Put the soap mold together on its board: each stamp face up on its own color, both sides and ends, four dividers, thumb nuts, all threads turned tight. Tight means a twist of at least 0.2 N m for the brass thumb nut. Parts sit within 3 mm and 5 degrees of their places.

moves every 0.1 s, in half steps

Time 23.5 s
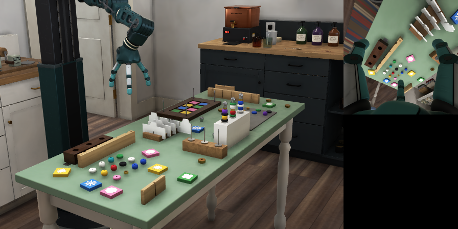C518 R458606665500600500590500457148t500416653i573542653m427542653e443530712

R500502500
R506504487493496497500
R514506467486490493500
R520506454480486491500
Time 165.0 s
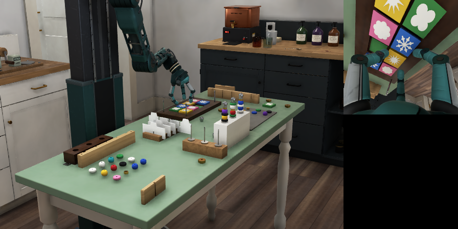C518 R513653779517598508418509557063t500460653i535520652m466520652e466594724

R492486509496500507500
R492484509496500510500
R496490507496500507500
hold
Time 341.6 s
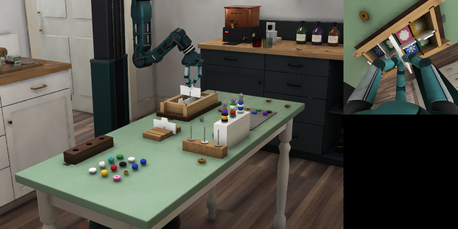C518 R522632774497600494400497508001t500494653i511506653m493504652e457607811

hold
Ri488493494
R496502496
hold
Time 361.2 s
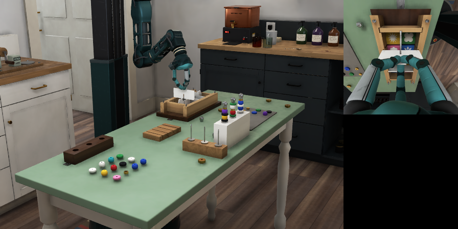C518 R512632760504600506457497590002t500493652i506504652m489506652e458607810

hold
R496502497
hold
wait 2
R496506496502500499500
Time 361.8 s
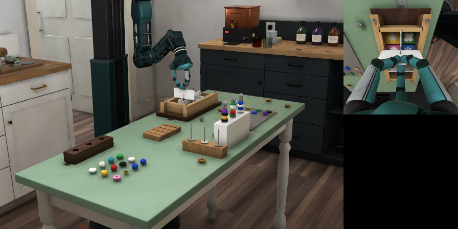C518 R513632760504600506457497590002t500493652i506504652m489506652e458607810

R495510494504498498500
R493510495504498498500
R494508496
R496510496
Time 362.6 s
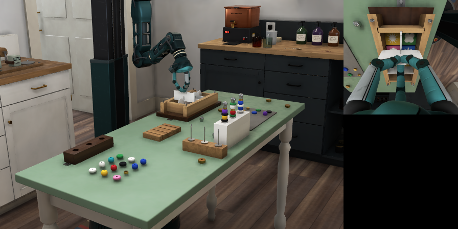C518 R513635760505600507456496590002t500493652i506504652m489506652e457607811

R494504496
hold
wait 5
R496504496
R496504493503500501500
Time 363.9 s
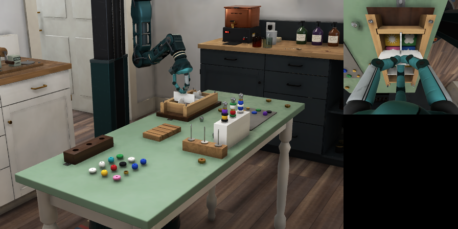C518 R512637760505600508456495590002t500493652i506504652m489506652e457607811

R494514496
R494514496
R496512496
R497512495
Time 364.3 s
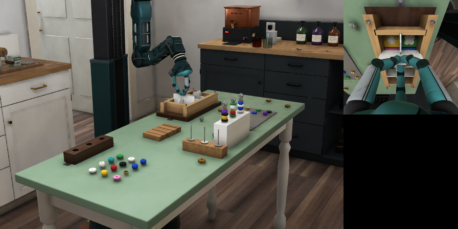C518 R512639760505600508456495590002t500493652i506504652m489506652e456607812

R496514496
R496514497
R496514497
R494514496
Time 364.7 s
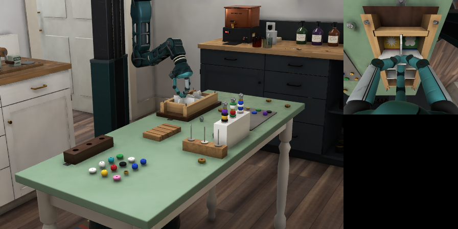C518 R512642760505600508456495590002t500493652i506504652m489506652e455607813

R494514496
R496514496
R496514496
R496514496
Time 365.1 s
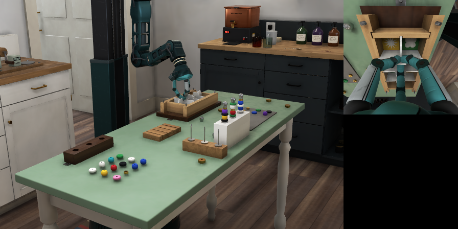C518 R512644760505600508456495590002t500493652i506504652m489506652e455607814

R496514496
R496510497
hold
hold
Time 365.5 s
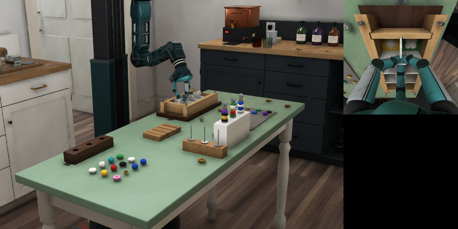C518 R512646760505600508456495590001t500493652i506503652m489506652e454607814

hold
Rt500506496i491495494m511494494
R496506496t500499498i498499497m505497497
Rt500492500i506504500m498501499
Rt500490501i510506501m496503500
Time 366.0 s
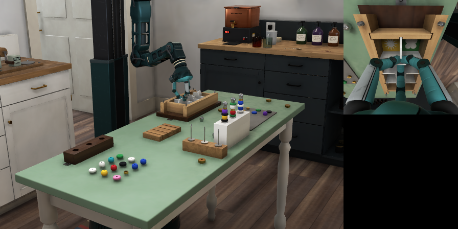C518 R512646760505600508456495590002t500492651i506503651m489506652e454607814

Rt500490502i511506502m495503500
Rt500495501
Ri502501501
Rm499500501
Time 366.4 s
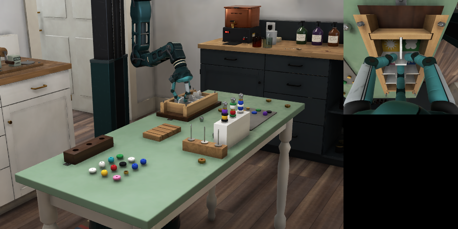C518 R512646760505600508456495590020t500482653i516509653m484509652e454607814

Rt500501500i499499500
Rm501500500
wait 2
R494488496
R494472496t500497500i502501500m498501500
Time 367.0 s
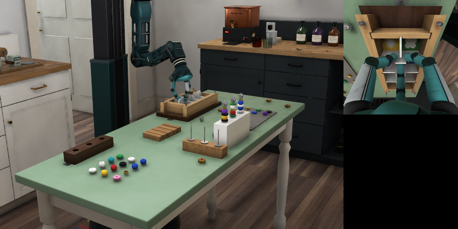C518 R512644760505600508456495590019t500483653i516509653m485509652e455607814

R496462496t500491500i507504500m493504500
R496458496t500490500i509505500m491505500
R496466497t500492500
R496480497
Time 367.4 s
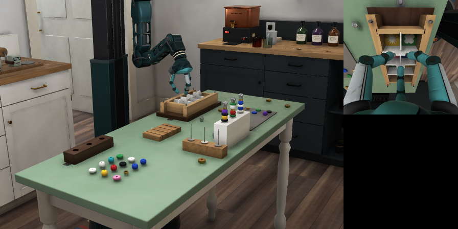C518 R512636760505600508456495590037t500473653i523513653m477513652e457607811

R496492496
hold
hold
hold
B502500495
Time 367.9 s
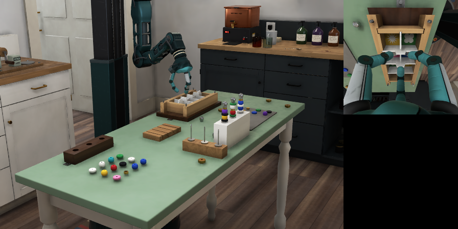C518 R512635760505600508456495590040t500472653i525514653m476514652e457607811

B507500482
B514500465
R499504494 B520499453
B523499448
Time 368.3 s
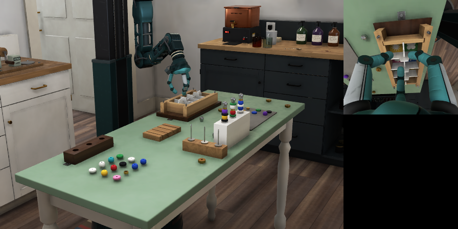C518 R509635750506600507466495594040t500472653i525514653m476514652e462607806

B523499451
B520500458
B514500470
B507500486
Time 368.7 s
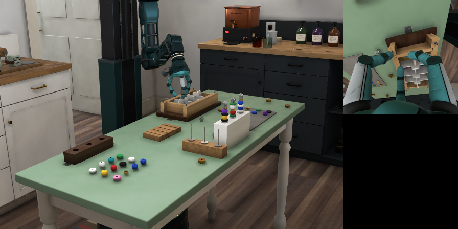C518 R509635739506600507478495598040t500472653i525514653m476514652e470607798

R493502498 B507500496
R491498505 B517500499
B532500500
B545501504
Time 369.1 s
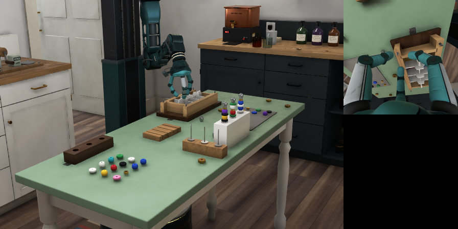C518 R512634734508600506481496598040t500472653i525514653m476514652e476607793

B554501506
B558501505
B557501504
B550501503
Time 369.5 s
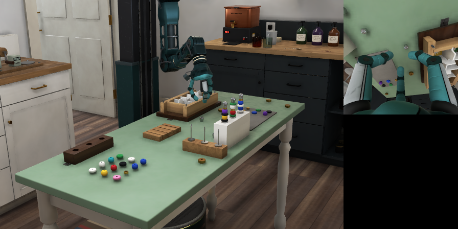C518 R536635718506600507480494598040t500472653i525514653m476514652e496607780

B540501502
B528501501
B513501501
hold
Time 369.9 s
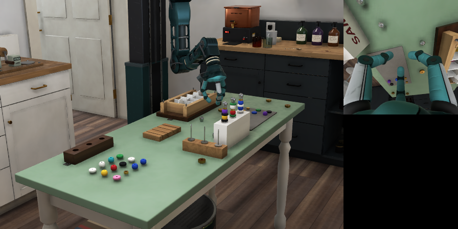C518 R547635711506600507479494598040t500472653i525514653m476514652e507607773

hold
hold
hold
hold
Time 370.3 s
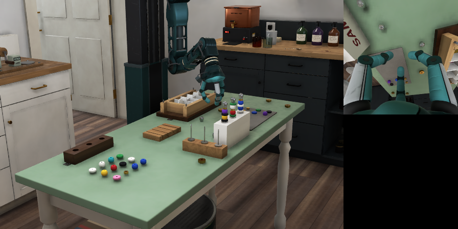C518 R545635711507600507479494598040t500472653i525514653m476514652e505607776

hold
hold
hold
hold
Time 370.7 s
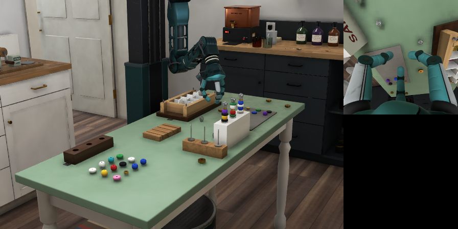C518 R546634714506600506479495598040t500472653i525514653m476514652e505607775

R498490489 B500500500
R505476490500498500500
R527474501500492500500
R550482518501486502500
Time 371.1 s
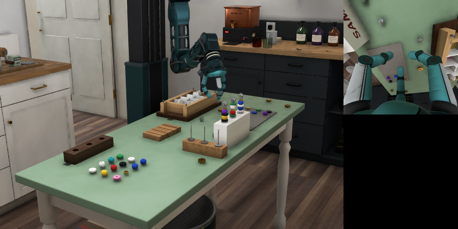C518 R549630714506600506477496597040t500472653i525514653m476514652e508607771

R571492534501480502500
R586500547498476501500
R590504555498474501500
R589506558498474501500
